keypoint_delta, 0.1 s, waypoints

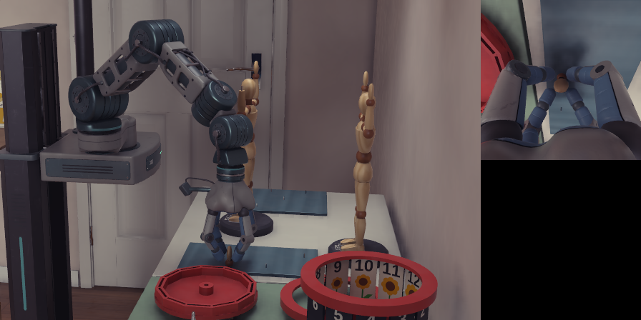R -15 589 1468, 0 100 -6, 77 4 63, 32, tips 0 -25 157, 25 0 157, 0 26 157, -25 0 157. Base. Camera 631, 0 25 97, 100 -1 0

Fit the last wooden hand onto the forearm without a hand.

R499500501502501498501501499t500500500i500500500m500500500r501500500 B500500500
